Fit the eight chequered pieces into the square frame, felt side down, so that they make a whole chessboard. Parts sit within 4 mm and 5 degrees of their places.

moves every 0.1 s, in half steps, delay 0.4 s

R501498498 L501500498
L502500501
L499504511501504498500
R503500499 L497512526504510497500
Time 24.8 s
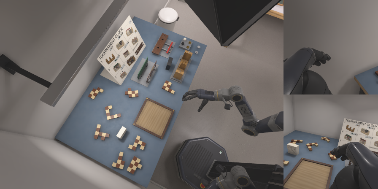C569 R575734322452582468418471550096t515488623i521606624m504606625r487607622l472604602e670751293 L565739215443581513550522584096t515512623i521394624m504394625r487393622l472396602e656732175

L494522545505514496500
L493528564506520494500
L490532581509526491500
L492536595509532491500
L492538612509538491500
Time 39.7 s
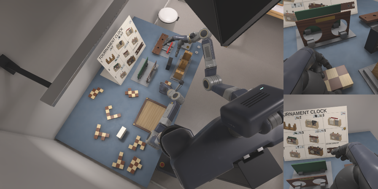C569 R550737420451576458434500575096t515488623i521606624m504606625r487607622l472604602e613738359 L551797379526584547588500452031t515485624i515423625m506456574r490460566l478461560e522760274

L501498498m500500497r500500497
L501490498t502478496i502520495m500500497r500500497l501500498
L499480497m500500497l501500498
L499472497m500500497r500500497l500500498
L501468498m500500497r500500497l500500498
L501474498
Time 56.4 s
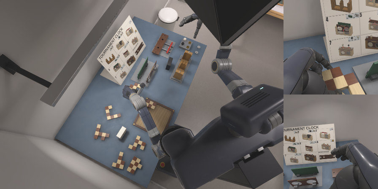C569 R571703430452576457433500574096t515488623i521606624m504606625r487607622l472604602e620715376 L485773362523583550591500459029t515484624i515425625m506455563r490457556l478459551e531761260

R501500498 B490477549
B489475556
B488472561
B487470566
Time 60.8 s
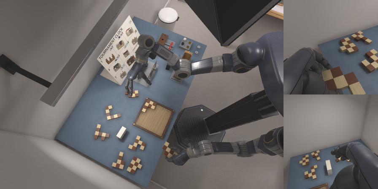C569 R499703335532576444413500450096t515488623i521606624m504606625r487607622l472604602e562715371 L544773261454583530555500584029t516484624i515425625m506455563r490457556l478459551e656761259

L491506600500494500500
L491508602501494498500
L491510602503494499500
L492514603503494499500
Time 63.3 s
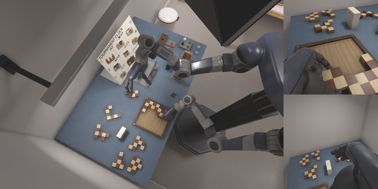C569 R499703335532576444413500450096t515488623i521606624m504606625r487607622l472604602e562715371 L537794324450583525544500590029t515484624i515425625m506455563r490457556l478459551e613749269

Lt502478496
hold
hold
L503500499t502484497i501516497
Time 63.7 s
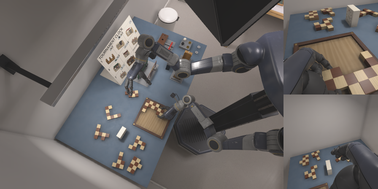C569 R499703335532576444413500450096t515488623i521606624m504606625r487607622l472604602e562715371 L537795325450583525544500590029t515484624i515425625m506455563r490457556l478459551e613748270

Lt500494499i500505499
L501502498t500501500i500499500
Lt500502500i501498500
L504500497t500503500i501497500
Lt500504500i500496500
L501490498t500505500i500494500m500501505r500502504l500501502
L501482498t500503500m500502507l501502505
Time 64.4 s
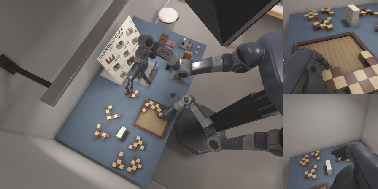C569 R499703335532576444413500450096t515488623i521606624m504606625r487607622l472604602e562715371 L537796325450583525544500590031t515485624i515424625m506455563r490457556l478459551e613748270

L501472498t500501500m500501508r500502507l500501504
L503468499m500500506r500500504
L503472499m500500504r500500502l500500502
L504478497m500500503r500500502
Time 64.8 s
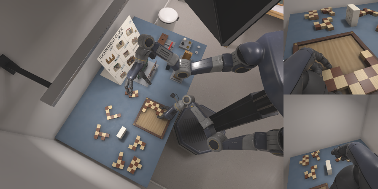C569 R499703335532576444413500450096t515488623i521606624m504606625r487607622l472604602e562715371 L537795325450583525544499590038t515490624i515418625m506456565r490458558l478459552e613748269

L501488498r500500502
Lr500500502l501500502
Lr500500502
hold
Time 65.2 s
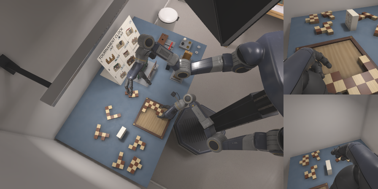C569 R499703335532576444413500450096t515488623i521606624m504606625r487607622l472604602e562715371 L537789325450583525544499590039t515490624i516417625m506457573r490459562l478460556e612748269

Lr500501501l500500501
Ri499500500m500493500r500499500 L504498497
Ri497500500m500467494r500480501l501492504
Ri495500500m501445473r501448487l503463506
Ri495500500m502449457r502438457l507439486
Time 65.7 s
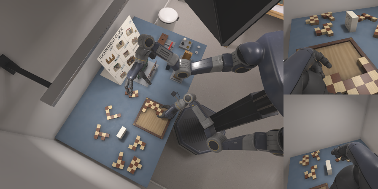C569 R499703335532576444413500450096t515488623i521606624m504606625r487607622l472604602e562715371 L537788325450583525544499590039t515490624i516417625m506456574r490459565l479460559e612748269

Rm502473461r502459447l506447460
Rm501492478r502486461l505474456
Rm500498492r501499488l501496474
Rm500499495r500500498l500500492
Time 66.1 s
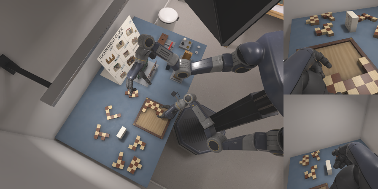C569 R499703335532576444413500450075t515488623i516605624m505552600r488554606l474565607e562715371 L537788325450583525544499590039t515490624i516417625m506456574r490460566l478460559e612748269

Rr500500498l500500498
R503498499500502500500t500504501i500493502r500500496l500500496 L501496498e492496498
R502498505500512500500r500500497 L501480494500504500500e492496489
R499498511502522501500t500505501 L501460489501510503500
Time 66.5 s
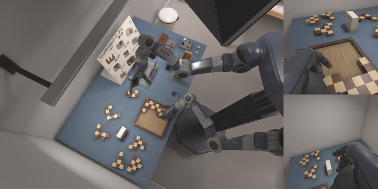C569 R499703335532576444413500450072t515488623i515605624m506543577r490540570l479539564e562715371 L537788325450583525544499590039t515490624i516417625m506456574r490460566l478460559e612748269

R497498519502536501500t500505501i500496501 L502442480501516503500
R497500523504546502500t500511502i500490502m500500498r500501498l500501498 L501426473501522503500
R495504527504552502500t500504501i500497501m500500499r500501500l500501500 L499414468501528503500
R492506527504556500500t500508501i500493501m500500498r500500499l500500498 L498410465502532501500e506500447
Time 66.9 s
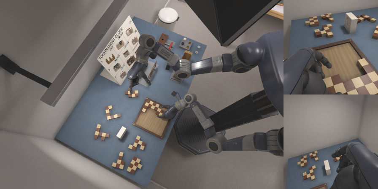C569 R498703336527577442409500458064t515492624i515599626m506543575r490540566l479539560e563717371 L537784324450582527547500588039t515490624i516417625m506456574r490460566l478460559e612748266

R491510529503560499500t500512501i500490501m500500497r500500497l501500497 L498408462502536501500e504496446
R489514528503560499500t500513501i500487501r500500497 L499408461503536504500e503492449
R490518527504558500500t500491499i500510498m500500502r500500502l500500502 L499408461503536504500
R492524527504558500500t500486498r500500502l500500502 L497408460503538504500
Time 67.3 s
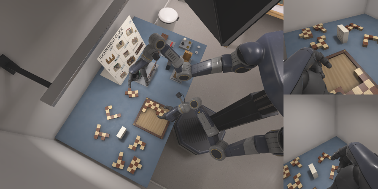C569 R495704342503578438400500495053t515500626i515593627m506543573r490541565l478539559e567726371 L536766318456582537564499577039t515490624i516417625m506456574r490460566l478460559e614749256

R492530527504558497500r500500502 L497410460504540502500
R490538527504558497500r500500501l500500501 L497410460502540501500e477466449
R488548526504558497500 L495410459502540501500e472456446
R488558526504558497500 L495410459504540502500e472452451
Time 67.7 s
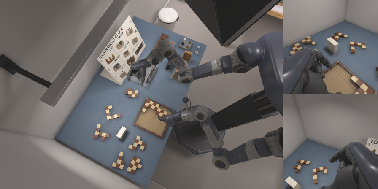C569 R492708348479579443406500534048t515503626i515590627m506543572r490540564l479539558e571731369 L536748311465580548580500559039t515490624i516417625m506456574r490460566l478460559e614748248

R488572526503560499500 L498410458504540500500
R488586526503558499500 L497412460504540500500
R488596523502552496500 L498418462504538500500
R490602519502544496500 L497426467504536500500
